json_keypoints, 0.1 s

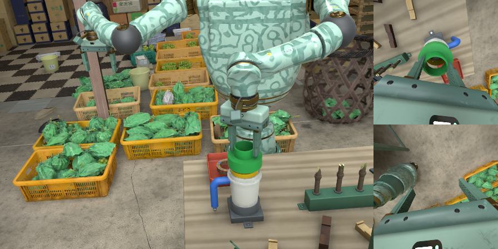R 155 -580 276, 0 0 -100, 0 -100 0, 110. L 552 58 213, -1 0 -100, -27 -96 0, 54. Base. Camera 1340 195 706, -83 -31 -46, -30 95 -8
{"right": {"points": [154.8, -579.8, 396.3, 154.7, -514.7, 276.3, 154.7, -644.7, 276.3]}, "left": {"points": [553.1, 58.7, 333.3, 542.2, 22.9, 213.5, 562.5, 94.0, 213.2]}, "base": [0.0, 0.0, 0.000]}

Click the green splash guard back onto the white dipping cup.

{"right": {"points": [154.7, -579.8, 396.2, 154.6, -514.8, 276.2, 154.7, -644.8, 276.2]}, "left": {"points": [553.8, 57.3, 314.3, 544.0, 26.4, 194.4, 562.0, 87.9, 194.2]}, "base": [-0.1, 0.0, 0.000]}
